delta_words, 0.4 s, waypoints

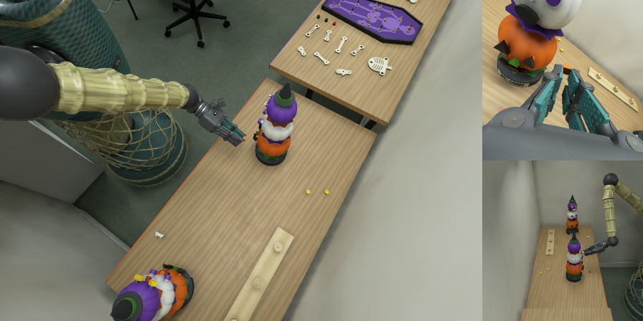R -20 777 411, 76 46 -45, -36 -28 -89, 11. Base. Camera 947, -1 92 38, 100 1 0

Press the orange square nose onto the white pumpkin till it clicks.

R right 27 up 32 away 75 tipaway 10 cw 4 tipright 13 close 5 B500500500
